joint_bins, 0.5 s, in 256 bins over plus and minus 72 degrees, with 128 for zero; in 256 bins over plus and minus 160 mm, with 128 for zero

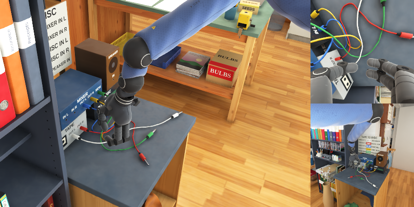R joints 103 35 -123 101 -53 -11 -2, 862 -203 81, 33 3 -95, -86 42 -28, 21, tips 0 -22 158, 15 21 160, -15 21 160. Torso joints 721. Base. Camera 370 527 873, 32 -74 -60, -89 -44 7

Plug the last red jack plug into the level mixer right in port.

127 134 128 137 126 126 72 34 128 128 128 128 128 128 128 128 128 128 128 128 128
